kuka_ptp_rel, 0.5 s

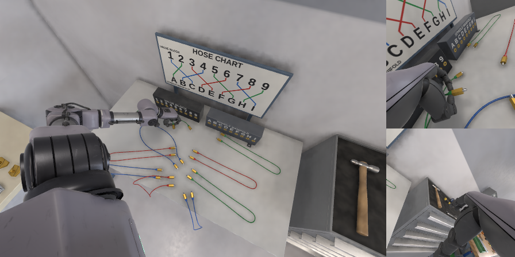R joints -25 15 140 0 -50 0, 406 -311 295, 48 -16 -86, 87 20 44, 96, tips 15 -12 123, 26 105 124, 5 106 125, -16 106 122, -40 102 103. L joints -34 53 95 57 -22 2, 309 523 61, 0 -12 -99, -100 -1 0, 1, tips 15 -34 108, 22 -56 109, 5 -45 63, -12 -43 56, -28 -40 51. Torso joints 601. Base. Head 62 62. Camera 190 57 896, 22 41 -88, 88 -47 0

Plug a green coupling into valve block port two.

L: PTP_REL {A1 -0.11, A2 0.46, A3 -0.24, A4 0.84, A5 -0.20, A6 0.54}
L: GRIP(0.0)
L: SET_thumb({thumb_x 0.2, thumb_y -1.1, thumb_z 0.2})
L: SET_index({index_x 0.0, index_y 1.7, index_z -0.5})
